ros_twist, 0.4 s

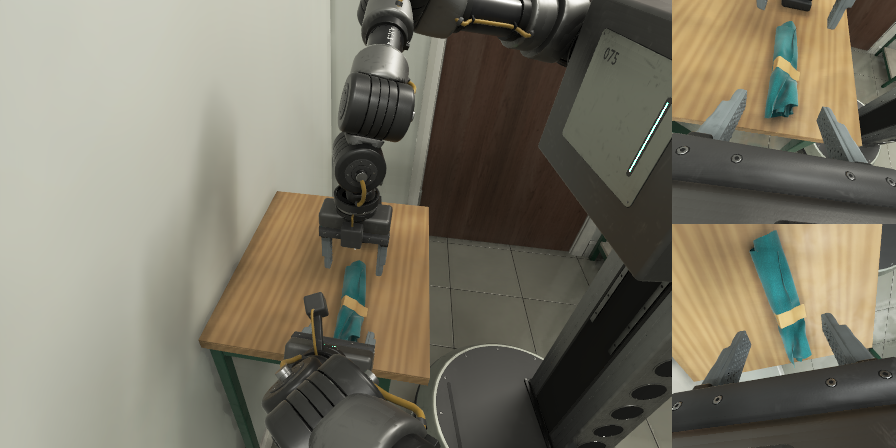R 483 41 105, 0 0 -100, -99 15 0, 80. L 500 170 77, -13 -81 -58, -99 15 0, 80. Base. Camera 489 521 589, 4 -77 -63, -100 -5 0

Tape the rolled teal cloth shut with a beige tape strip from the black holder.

right_twist: {linear: {x: 0.000, y: -0.001, z: 0.004}, angular: {x: 0.00, y: 0.00, z: 0.00}}
right_gripper: {position: 0.080}
left_twist: {linear: {x: 0.000, y: 0.000, z: 0.000}, angular: {x: 0.00, y: 0.00, z: 0.00}}
left_gripper: {position: 0.079}
cmd_vel: {linear: {x: 0.000, y: 0.000}, angular: {z: 0.000}}
